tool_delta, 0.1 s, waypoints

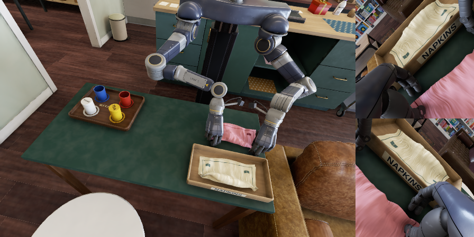R 222 653 432, 0 100 1, -3 1 -100, 25, tips 15 27 124, 24 66 125, 6 67 125, -10 40 66, -22 39 59. L 406 654 390, 0 100 2, 39 -2 92, 24, tips 15 -27 124, 24 -66 125, 6 -67 125, -10 -41 66, -22 -39 60. Base. Camera 670, 6 77 64, 100 -8 0

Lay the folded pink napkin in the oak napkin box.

R500500503500500501500t500500500i500500500m500500500r500500500l500500500 L500501503500500500501t500500500i499500500r500501500l500500500 B500500500
